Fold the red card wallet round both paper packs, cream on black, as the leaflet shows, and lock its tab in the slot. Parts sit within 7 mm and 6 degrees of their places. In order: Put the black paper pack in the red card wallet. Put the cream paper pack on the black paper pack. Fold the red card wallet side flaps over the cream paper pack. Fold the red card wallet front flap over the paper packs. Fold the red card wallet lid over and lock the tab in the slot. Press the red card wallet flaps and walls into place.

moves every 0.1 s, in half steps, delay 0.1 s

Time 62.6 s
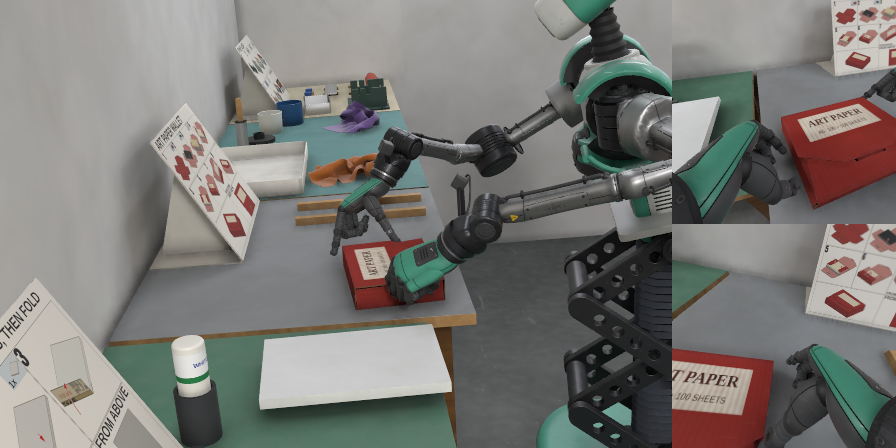C519 R500651658504590457402513517081t513478619i515604624m506544575r490540566l479539559e577626736 L519647594495584554600500509025t515480625i515426626m506456574r490460566l479461560e625586546

R500498503
R500498503
hold
hold
hold
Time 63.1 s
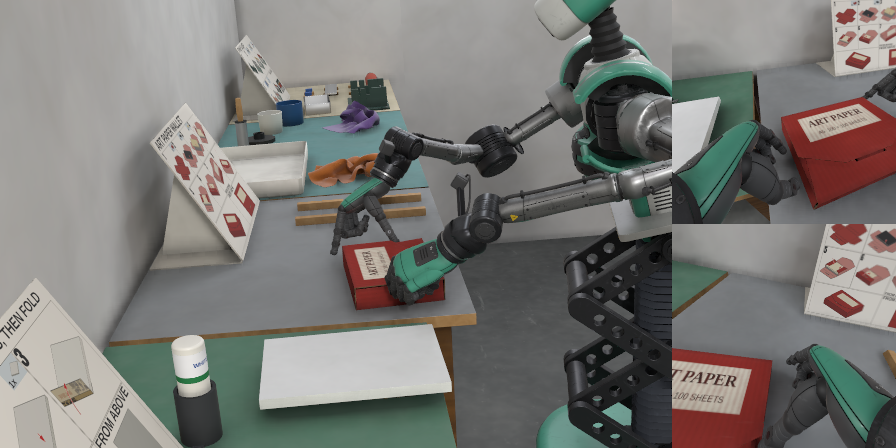C519 R500651659504590457402512517080t513479619i515604624m506544575r490540566l479539559e577626737 L519647594495584554600500509025t515480625i515426626m506456574r490460566l479461560e625586546

R499496504 L494500500
R497494509 L487500502
R492492509 L485500504
R486494506 L486500506
R477496500 L492498506
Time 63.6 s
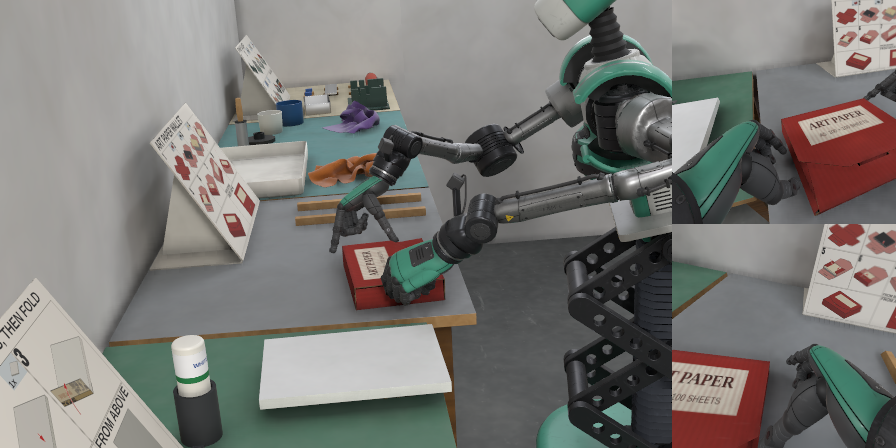C519 R499650660504590457402512517079t513479619i515604624m506544575r490540566l479539559e577626737 L517647594495584554600500509025t515480625i515426626m506456574r490460566l479461560e623586546

R473498496 L496498507
R480498492 L500500508
R490498493
R499500496 L500500506
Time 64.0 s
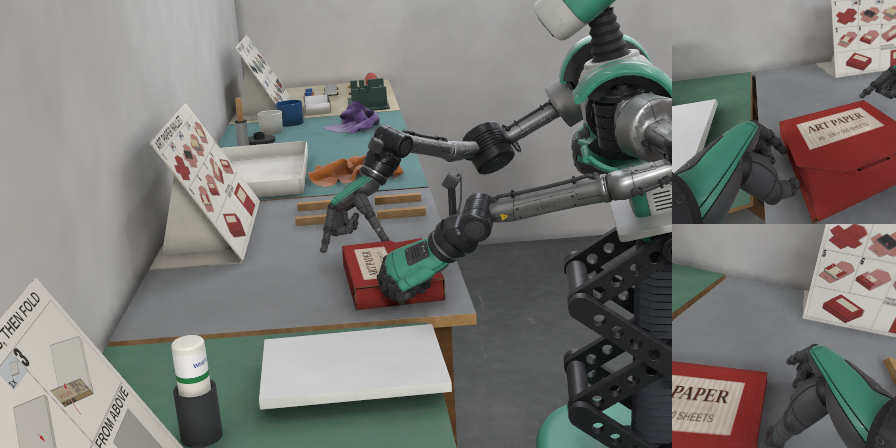C519 R495649660504590457402512517079t513479620i515604624m506544575r490540566l479539559e575624734 L516647595495584554600500509025t515480625i515426626m506456574r490460566l479461560e621586546

hold
L500498506
hold
hold
